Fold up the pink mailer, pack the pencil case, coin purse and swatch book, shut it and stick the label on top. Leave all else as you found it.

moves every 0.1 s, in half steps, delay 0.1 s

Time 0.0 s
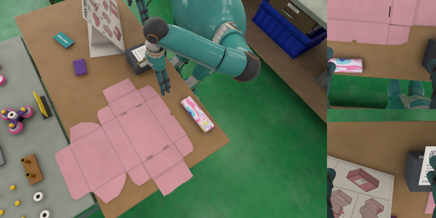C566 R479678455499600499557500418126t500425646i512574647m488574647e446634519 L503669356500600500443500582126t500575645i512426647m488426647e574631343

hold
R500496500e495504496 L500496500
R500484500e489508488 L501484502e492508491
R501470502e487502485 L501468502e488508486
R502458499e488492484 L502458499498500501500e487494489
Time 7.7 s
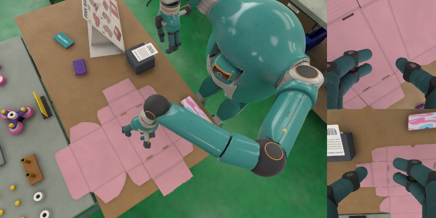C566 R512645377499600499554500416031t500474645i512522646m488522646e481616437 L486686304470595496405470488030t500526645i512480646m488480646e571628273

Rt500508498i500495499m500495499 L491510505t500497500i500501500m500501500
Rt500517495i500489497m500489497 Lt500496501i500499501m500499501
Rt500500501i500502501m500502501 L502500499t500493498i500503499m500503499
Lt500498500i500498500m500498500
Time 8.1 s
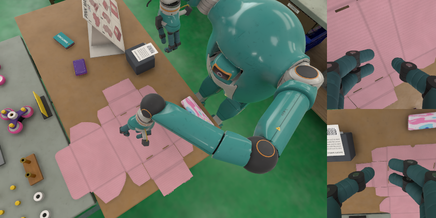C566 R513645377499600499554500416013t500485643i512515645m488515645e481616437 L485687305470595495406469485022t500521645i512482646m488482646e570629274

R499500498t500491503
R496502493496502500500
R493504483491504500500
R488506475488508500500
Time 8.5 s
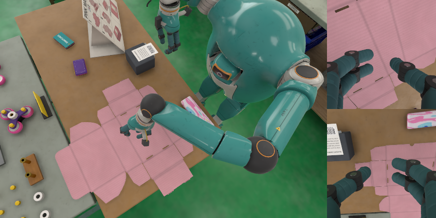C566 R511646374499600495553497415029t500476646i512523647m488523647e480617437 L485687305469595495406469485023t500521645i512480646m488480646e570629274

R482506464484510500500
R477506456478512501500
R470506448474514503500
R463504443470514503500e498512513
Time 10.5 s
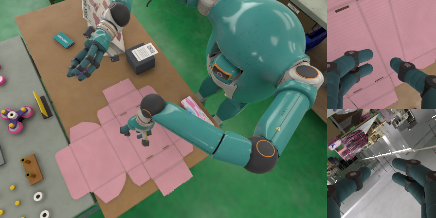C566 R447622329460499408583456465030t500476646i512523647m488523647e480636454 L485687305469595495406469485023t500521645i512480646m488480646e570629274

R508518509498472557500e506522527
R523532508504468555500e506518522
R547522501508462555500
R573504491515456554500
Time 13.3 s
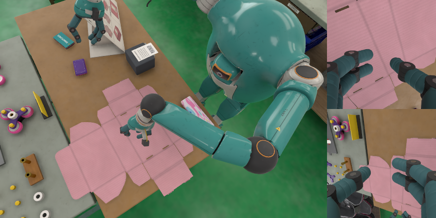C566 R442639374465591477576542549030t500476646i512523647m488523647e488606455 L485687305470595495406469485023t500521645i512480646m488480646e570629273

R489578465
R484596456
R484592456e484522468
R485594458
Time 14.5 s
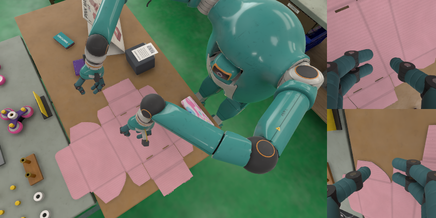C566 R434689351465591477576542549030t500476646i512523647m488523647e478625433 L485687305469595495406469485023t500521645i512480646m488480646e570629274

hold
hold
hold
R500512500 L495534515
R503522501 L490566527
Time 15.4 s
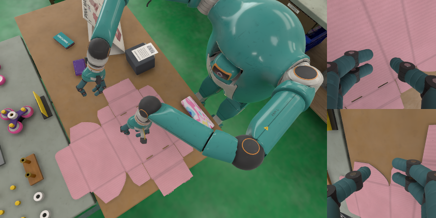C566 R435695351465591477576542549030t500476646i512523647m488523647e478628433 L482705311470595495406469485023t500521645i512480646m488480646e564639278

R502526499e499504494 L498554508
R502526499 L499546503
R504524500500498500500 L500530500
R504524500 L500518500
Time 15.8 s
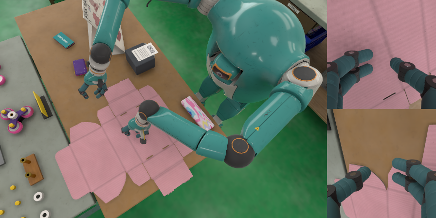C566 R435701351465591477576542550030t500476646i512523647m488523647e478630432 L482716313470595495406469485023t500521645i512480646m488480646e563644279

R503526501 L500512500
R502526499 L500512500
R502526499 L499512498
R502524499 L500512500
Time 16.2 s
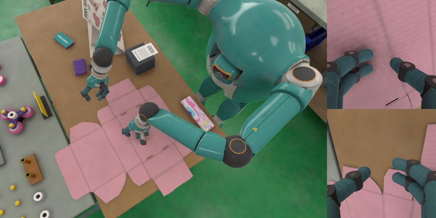C566 R436706350465591476576542550030t500476646i512523647m488523647e477632432 L482718313470595496406469485023t500521645i512480646m488480646e563646279

R501516502 Lm500499501
Li500499501
hold
hold
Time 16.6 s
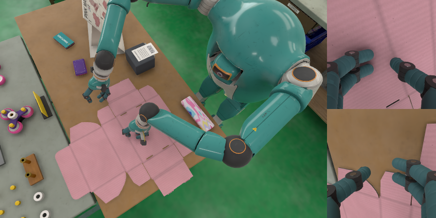C566 R436709351465591477576542550030t500476646i512523647m488523647e477633431 L482719313470595496406469485022t500521645i512481646m488482646e563646279

Li500497502m500497502
hold
R497500499
hold
Li500496501m500496501
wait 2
R501522497 L500510500i500496502m500496502
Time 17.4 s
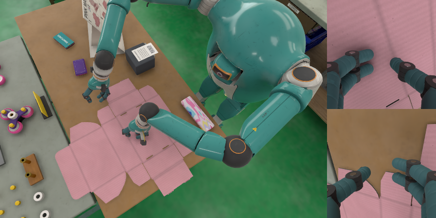C566 R436709351465591477576542550030t500476646i512523647m488523647e477633431 L482719313470595496406469485023t500521645i512481646m488481646e563646279

R504540495 Lm500496502
R506542494 L500512500i500496502
R502528492501500502500 L500514500m500495502
R502518492 L500516500i500495502
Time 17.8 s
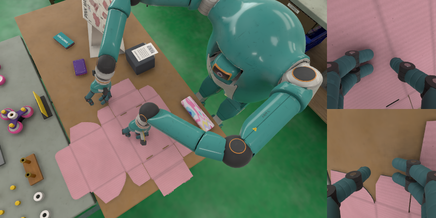C566 R437716350465591477576542550030t500476646i512523647m488523647e477637429 L482719313469595495406469485023t500521645i512481646m488481646e563646279

R503508489
R505504488 L500518500m500494502
R506500490 L500520500
R505496493 L500522500i500494502
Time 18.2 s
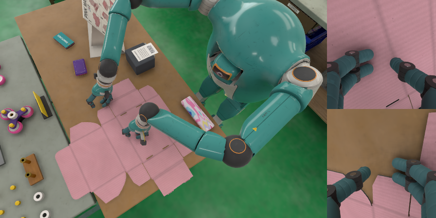C566 R438717348464591477575542550029t500476646i512523647m488522647e477638427 L482719313469595495406469485022t500521645i512481646m488481646e563646279

R503494494m500501500 L500522500
Lm500493502
Rm500502500 Li500493502
Lm500492503
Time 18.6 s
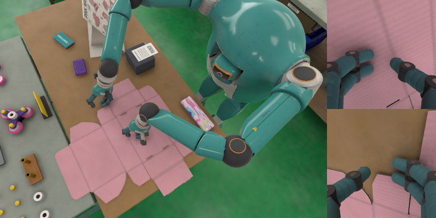C566 R438717348464591478575542550029t500476646i512523647m488522646e477638427 L482719313470595495406469485022t500521645i512481646m488481646e563646279

Li500492503
Lm500491503
R502498492m500503500 Li500492503
Li500491503m500491503
R504496491 Lm500491504
R505494493 Li500491504
R504488491m500502501 Lm500490504
R506484490
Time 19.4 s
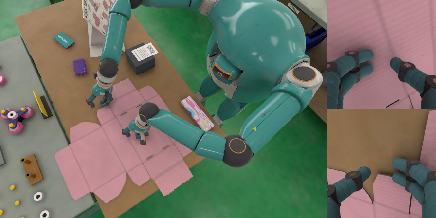C566 R438716348464591478575542550029t500476646i512523647m488523646e477637427 L482719313469595495406469485023t500521645i512481646m488481646e563646279

R506478487 Li500491503
R508474486
R511472482
R511474480 Li500490503
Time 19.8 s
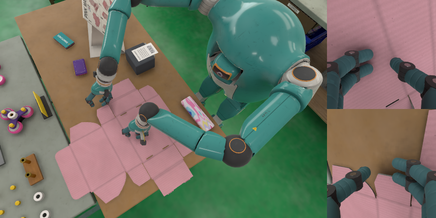C566 R438711347464591478575542550030t500476646i512523647m488523646e477635427 L482719313469595495406469485023t500521645i512481646m488481646e563646279

R511476480 L502524499m500490503
R511480482498500497500m500503501e502484492
R497488499493498492500
R481500520489498488500
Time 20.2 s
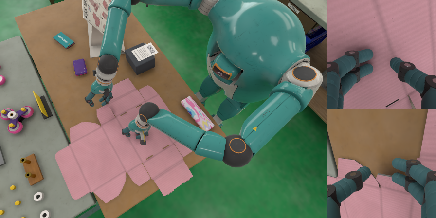C566 R440705344465591477576542550029t500476646i512523647m488522646e478632427 L482719313469595496406469485023t500521645i512481646m488481646e563646279

R475516528484496479500 Lm500489503
R479524519479494475500m500499500
R480534514476492474500m500498499
R483538510478494478500
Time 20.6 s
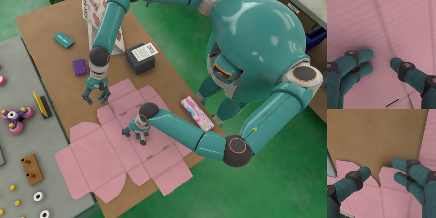C566 R437709349480591464580537548031t500476646i512523647m488525647e477638436 L482719313469595496406469485023t500521645i512480646m488481646e563646279

R490538503488496486500 Li500489503
R502532492494498494500
R511516482
R514494476 Lm500489503
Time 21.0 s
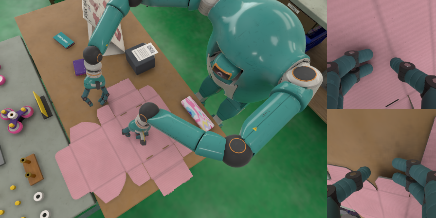C566 R436716349489589456582534547030t500476646i512523647m488523646e477644436 L481718313469595496406469485023t500521645i512480646m488480646e563646279

R515476473
R520466466
R525466456m500502502
R530472448
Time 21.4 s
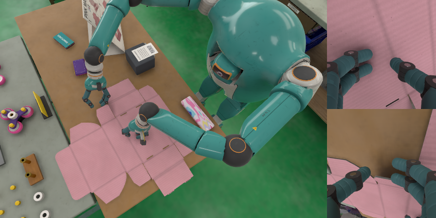C566 R438710345488589456581534547028t500476646i512523647m488519644e477640434 L481718313469595495406469485024t500521645i512479647m488479647e563646279

R534484442504502502500m500506503 Lm500489503
R530486444508504507500
R535494444514504513500e508474433
R535502444520506519500e514472419
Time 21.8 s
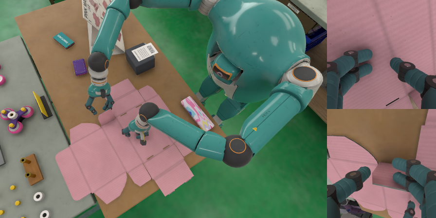C566 R446706333485590460581534548030t500476646i512523647m488524647e478636423 L481718313469595496406469485024t500521645i512479647m488480647e563646279

R534514446523506519500 Li500491503m500490503
R532528452522506518500
R524536461517504513500m500500499
R516538472511502507500
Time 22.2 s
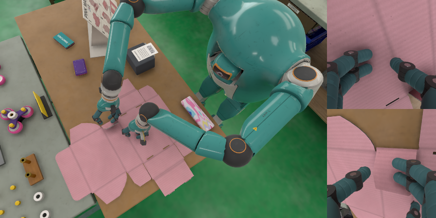C566 R453711322471593476578537550030t500476646i512523647m488524647e482635405 L482718313469595496406469485024t500521645i512479647m488480647e563646280

R508536482506502503500m500499500 Lm500490504
R505534488504502502500
R503522494
R499510498501500502500 Li500491503
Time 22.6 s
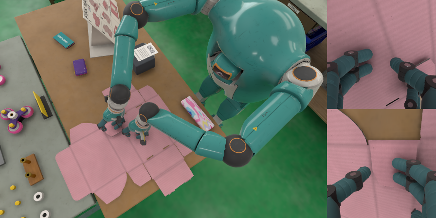C566 R455716319469593479578537550028t500476646i512523647m488520646e484638400 L482718313469595496406469485024t500521645i512480647m488480647e563646280

R494486506499498503500 Lm500490503
R489462513497500506500m500505502 Li500491503
R483444519495500507500
R483442523t500498500i500502500m500505500
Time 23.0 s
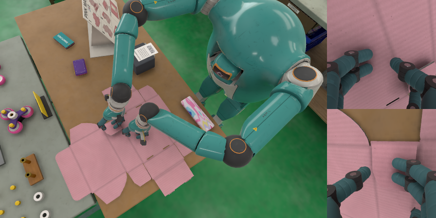C566 R454710321466591478576541550030t500476646i512523647m488523647e482633405 L482718313469595496406469485024t500521645i512480647m488480647e563646279

R484442528m500503500
R488446536500500500500m500501500
R513460555
R541476571498500501500e491456574
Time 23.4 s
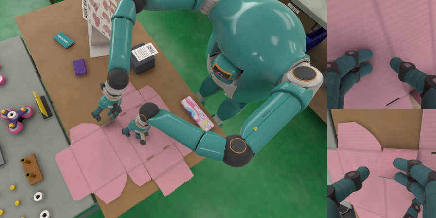C566 R452698329464591477576542550034t500474646i512524647m488526647e480626415 L482718313469595496406469485024t500521645i512480647m488480647e563646279

R560486577e495462572 Li500491502
R562492568
R540496542
hold
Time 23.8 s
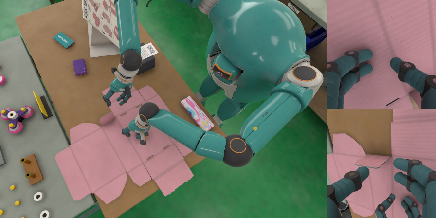C566 R465694344464590476575544549034t500474646i512525647m488526647e480620428 L482718313469595496406469485024t500521645i512480647m488480647e563646279

hold
R498504497 Lm500490502
R504504500500500500500
R537506513
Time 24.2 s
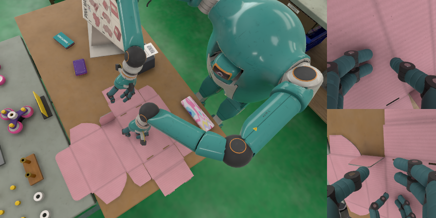C566 R466695344464590476575543550034t500474646i512525647m488526647e480620428 L482718313469595496406469485024t500521645i512480646m488480646e563646279

R572510526498502501500 Li500492503m500490503
R591512527
R597516521498500501500e501498486
R600518514e503498469
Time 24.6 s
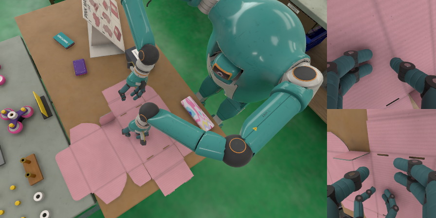C566 R484697349463589475575545548034t500474646i512525647m488526647e480620429 L482719313469595495406469485024t500521645i512480646m488480646e563646280

R599520513499500498500e502504462
R596522512499500498500e503512452
R595528510499500498500e505520440
R590542500e508534424
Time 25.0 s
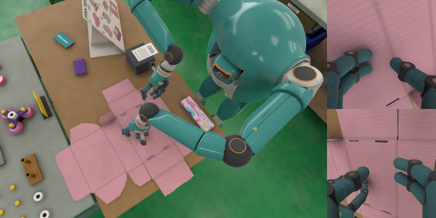C566 R503701352463589474575545548034t500474646i512525647m488526647e480622418 L482718313469595495406469485024t500521645i512480646m488480646e563646279

R577554493e514546419
R546538492500498500500
R514514497
hold
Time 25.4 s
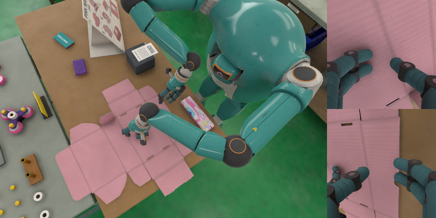C566 R517709351463589473575546548034t500474646i512525647m488526647e482628407 L482719313469595496406469485024t500521645i512480646m488480646e563646279

R497502499
R497504499
R497518499 Lm500490504
R497532499 Li500492504
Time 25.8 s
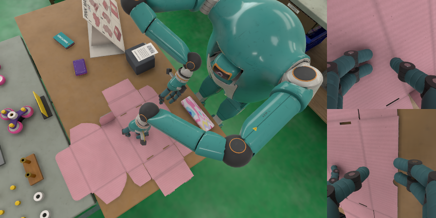C566 R516709351463589473575546548034t500474646i512525647m488526647e482630407 L482718313469595496406469485024t500521645i512480646m488480646e563646279

R496534498500498500500
R496530498
R495524498 Li500492503
R495516498
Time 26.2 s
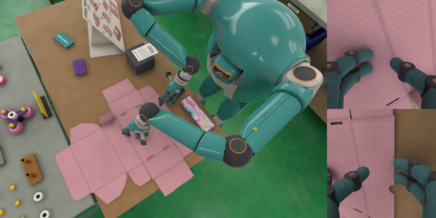C566 R516716351463589473574546549034t500474646i512525647m488526647e482635406 L482718313469595496406469485023t500521645i512480647m488480647e563646279

R496510498 Lm500489503
hold
hold
Rm500500499 Li500492502
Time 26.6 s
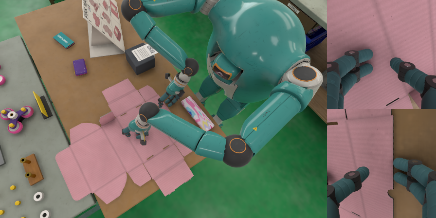C566 R516717351463589473574546549033t500474646i512524647m488525646e482636406 L482718313469595496406469485024t500521645i512480647m488480647e563646279

hold
Lm500489502
Ri500501500
R496502498
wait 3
R495506496
R490508494
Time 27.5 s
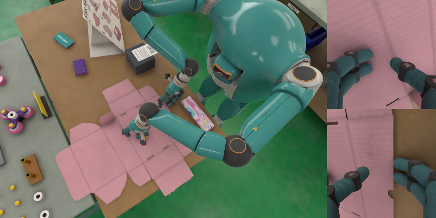C566 R515718350463589473574546549033t500474646i512524646m488525646e482636406 L482718313469595495406469485024t500521645i512480646m488480646e563646279

R489508493 Lm500489503
R486506492m500501501e499494503
R485506490i500503501m500501501
R482506489
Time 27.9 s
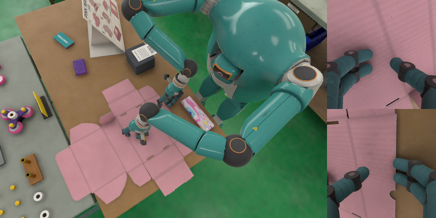C566 R514717349464589473574545549035t500474646i512526646m488526646e482634406 L482718313469595495406469485024t500521645i512480646m488480646e563646280

R483504491
R486502492
R487502494m500497501
Ri500497501
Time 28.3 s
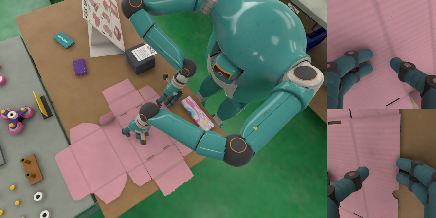C566 R514717349465590473575544550037t500474646i512529647m488529647e482634407 L482718313469595495406469485024t500521645i512480646m488480646e563646280

Rm500495500
Ri500495500m500494499
Ri500494500m500493499
R486502492
R485500490i500493499m500493499
R485498490m500492499
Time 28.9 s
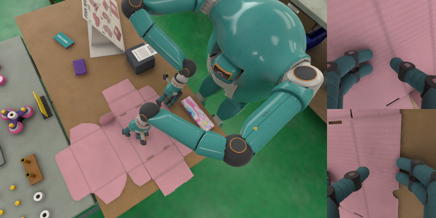C566 R513717349465590473575544550037t500474646i512528648m488528648e482634407 L482719313469595495406469485023t500521645i512480646m488480646e563646280

R489496493i500492499m500491498 Li500491503
R489488493i500492498
R488482491i500491498m500490498
R487476489 Lm500489504
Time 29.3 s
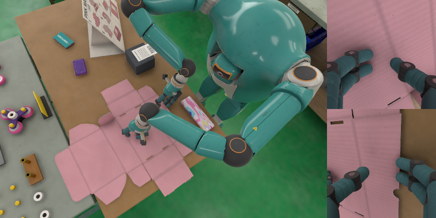C566 R513715349464590473575544550036t500474646i512527647m488527647e482632408 L481719313469595495406469485023t500521645i512481647m488480646e563646280

R484472488m500491498
R487474494i500502500m500502500
R486474492i500504501m500505501e499474507
R487476489i500505501m500506501e499474507
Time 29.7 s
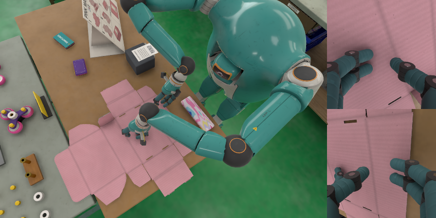C566 R510709347464589473574546549030t500474646i512521646m488520646e482627409 L481718313469595496406469485023t500521645i512481647m488480647e563646279

R489478493e501480506
R510484506e501486502 Li500489502
R533498522e502500492 Li500490502m500488503
R538524527e502520483
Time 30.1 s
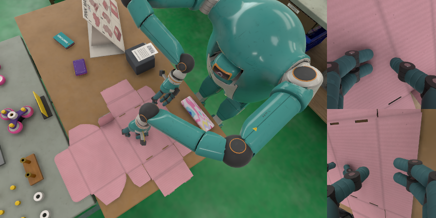C566 R511705347464589472574546549034t500474646i512525647m488525647e482625409 L481718313469595496406469485023t500521645i512480647m488480647e563646280

R528548521e500538479 Li500490502
R512554509e499542482 L503524501499498498500
R500544500e500532491
R485522490e498512501 Li500489503m500488504
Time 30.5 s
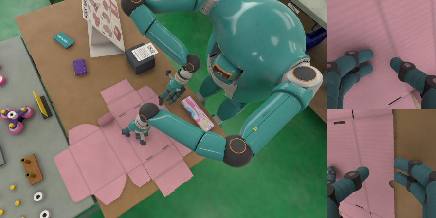C566 R516715351463589473574546549034t500474646i512525647m488525647e482633406 L481719313469595495406469484023t500521645i512480646m488480646e563646280

R475502484
R474480483
R477464483
R474460483499500498500
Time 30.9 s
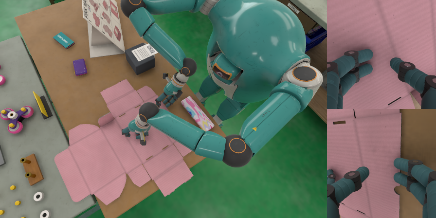C566 R511711347463589473574546549034t500474646i512525647m488525647e482629408 L481718313469595495406469484024t500521645i512480647m488480646e563646280

R464464481498500497500
R452470481494498494500e492474543
R443478482490496490500e490482556
R439488477494498490500e492490543
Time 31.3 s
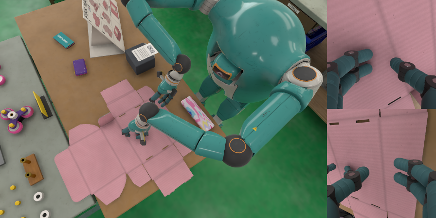C566 R504705344466589469575545548034t500474646i512525647m488525647e480624417 L481718313469595495406469484024t500521645i512480647m488480647e563646280

R442498471503498489500e496498518
R448506465507498489500e501500497
R454512468507500492500
R463516475504500495500
